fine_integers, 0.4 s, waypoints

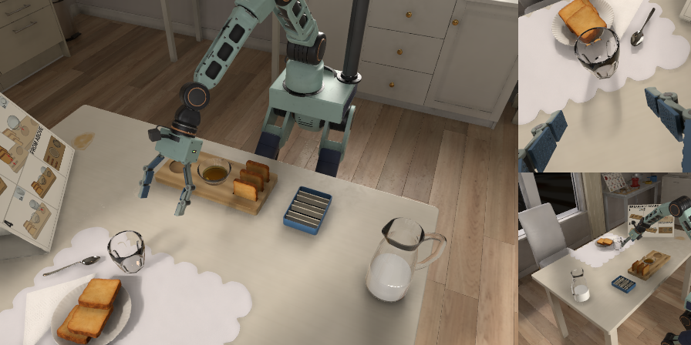R 720 -135 876, 63 -7 -77, -12 -99 0, 108. Base. Camera 1265 390 1646, -66 -30 -68, -41 91 -1
71985,-13474,87646,29179,-1683,10390,10801,0,0,0

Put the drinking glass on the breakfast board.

83851,-15108,87203,28866,-2696,10345,10801,10,21,1
